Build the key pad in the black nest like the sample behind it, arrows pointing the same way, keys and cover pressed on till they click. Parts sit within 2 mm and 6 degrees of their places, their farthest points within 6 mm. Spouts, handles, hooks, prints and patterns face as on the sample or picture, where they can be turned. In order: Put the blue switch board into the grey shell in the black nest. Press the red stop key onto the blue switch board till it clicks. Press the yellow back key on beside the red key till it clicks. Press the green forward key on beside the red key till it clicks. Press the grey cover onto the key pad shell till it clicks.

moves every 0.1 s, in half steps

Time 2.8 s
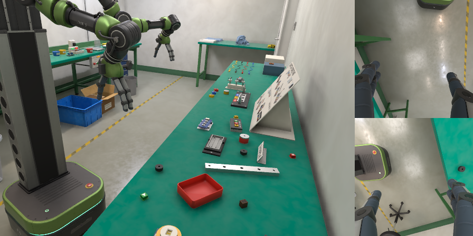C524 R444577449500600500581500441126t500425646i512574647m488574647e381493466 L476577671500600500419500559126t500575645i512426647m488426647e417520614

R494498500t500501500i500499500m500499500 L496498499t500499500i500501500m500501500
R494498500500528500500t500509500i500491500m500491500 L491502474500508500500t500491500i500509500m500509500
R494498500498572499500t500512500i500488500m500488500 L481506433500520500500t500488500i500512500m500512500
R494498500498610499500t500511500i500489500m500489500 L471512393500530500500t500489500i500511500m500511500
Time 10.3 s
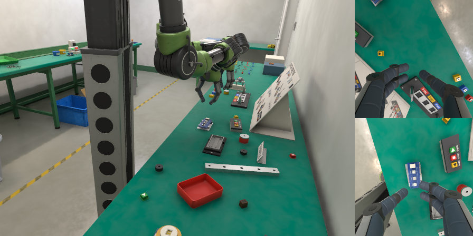C524 R535592506500600500592500462022t500480645i512519647m488519647e497537432 L563591562500600500452500588020t500519646i512482647m488482647e486538528

hold
hold
hold
hold
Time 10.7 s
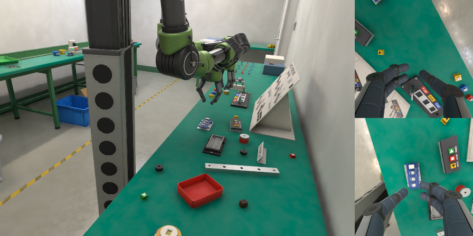C524 R535592506500600500592500462022t500480645i512519647m488519647e498537432 L563591562500600500452500588020t500519646i512482647m488482647e487538528

hold
hold
R500524500
R499550504
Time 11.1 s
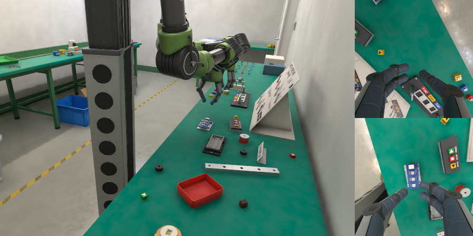C524 R536592506500600500592500462022t500480645i512519647m488519647e498537432 L563591562500600500452500588020t500519646i512482647m488482647e487538528

R499580507500500497500
R499594510498500496500
R499592507
R500578506
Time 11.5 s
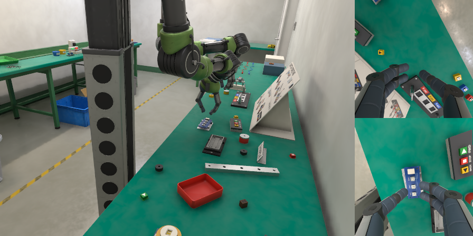C524 R536607508502600499592498462022t500480645i512519647m488519647e499536434 L563591562500600500452500588020t500519646i512482647m488482647e487538528

R500550503
hold
hold
hold
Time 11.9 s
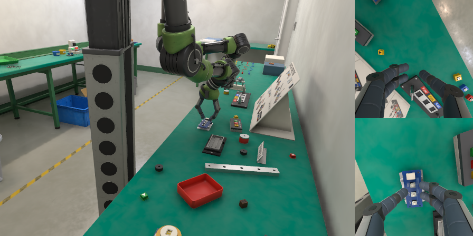C524 R536613509502600499592498462022t500480645i512519647m488519647e500536436 L563591562500600500452500588020t500519646i512482647m488482647e487538528

hold
R497508500t500505500i500495500m500495500
R497516500
R497518500t500505500i500495500m500495500
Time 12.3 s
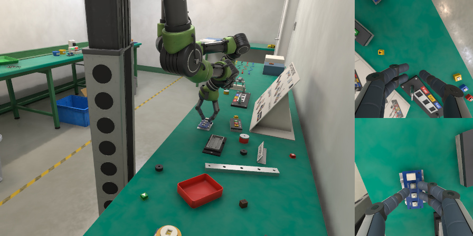C524 R536614509502600499592498462016t500483645i512516647m488516647e501536436 L563591562500600500452500588020t500519646i512482647m488482647e487538528

R498512499t500505500i500494500m500494500
R498506499t500505500i500494500m500494500
Rt500505500i500494500m500494500
Rt500505500i500494500m500494500
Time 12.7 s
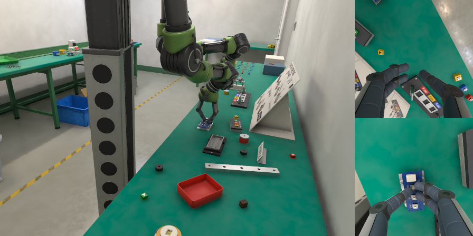C524 R536616509502600499592498462003t500489645i512509647m488509647e501536436 L563591562500600500452500588020t500519646i512482647m488482647e487538528

Rt500505500i500494500m500494500
Rt500505500i500499499m500499499
Rt500504498i500495498m500495498
R497502497t500507497i500493497m500494497
Rm500492497
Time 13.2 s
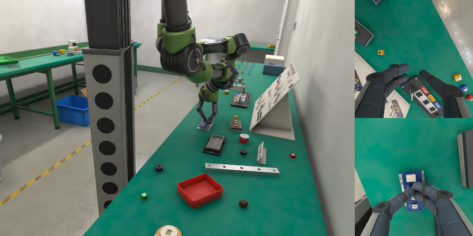C524 R536616509502600499592498462000t500493645i512506647m488506647e501536436 L563591562500600500452500588020t500519646i512482647m488482647e487538528

Rt500508496i500492497
Rt500509496i500491497m500492497
R497494497t500510495i500491496m500491496
R497484497500498497500
R498466490503492497500
R498448475507484492500
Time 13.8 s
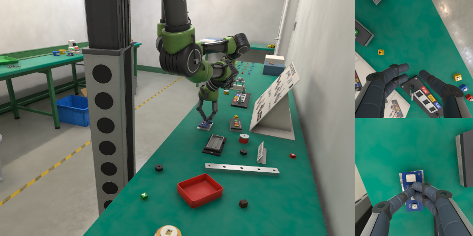C524 R536614508503600499593497463000t500493645i512506647m488505647e500536436 L563591562500600500452500588020t500519646i512482647m488482647e487538528

R500446445509474489500
R502460409510468485500
R504476382512462484500
R503490368510460482500
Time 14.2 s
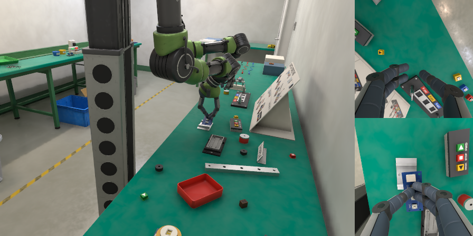C524 R537607497510599506597492478000t500493645i512506647m488505647e492538425 L563591562500600500452500588020t500519646i512482647m488482647e487538528

R504496364509460481500
R504498364508460478500
R503502371507462480500
R501504385506466481500
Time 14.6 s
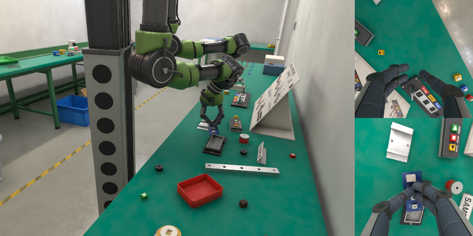C524 R538606475518597516598482500000t500493645i512506647m488505647e479538412 L563591562500600500452500588020t500519646i512482647m488482647e487538528

R501506413499450480500
R502504449487418478500
R501502477475388473500
R500500494468372473500
